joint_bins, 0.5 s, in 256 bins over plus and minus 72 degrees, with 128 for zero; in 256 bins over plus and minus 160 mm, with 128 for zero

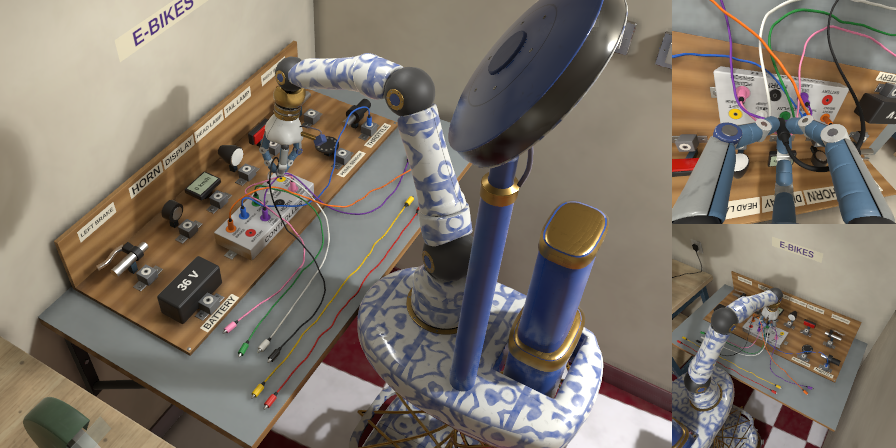R joints 32 26 23 90 3 65 -82, 542 -72 163, 7 21 -98, 33 92 22, 8, tips 0 -14 146, 9 5 145, -10 6 145. Torso joints 506. Base. Camera -315 997 1387, 38 -58 -72, -84 -54 -1

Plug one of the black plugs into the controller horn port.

127 129 128 128 128 127 129 0 128 128 128 128 128 128 128 128 128 128 128 128 128
